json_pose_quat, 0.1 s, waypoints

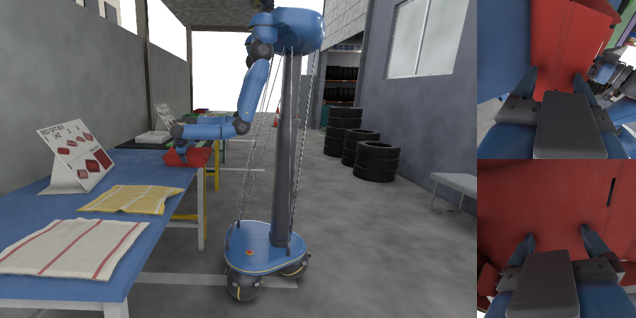R 461 -75 815, 1 0 -100, 2 -100 0, 94. L 470 97 872, -3 -71 -70, -2 -70 71, 72. Base. Camera 195 1505 1232, -2 -97 -26, -100 1 3
{"right": {"position": [0.461, -0.075, 0.815], "rotation": [0.000, 1.000, 0.008, 0.004], "gripper": 0.094}, "left": {"position": [0.470, 0.097, 0.872], "rotation": [0.384, 0.923, -0.018, -0.010], "gripper": 0.072}, "base": [0.000, 0.000, 0.000]}

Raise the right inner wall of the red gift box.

{"right": {"position": [0.459, -0.076, 0.802], "rotation": [0.004, 1.000, 0.009, 0.000]}, "left": {"position": [0.472, 0.099, 0.859], "rotation": [0.387, 0.922, -0.018, -0.011]}, "base": [0.000, 0.000, 0.001]}
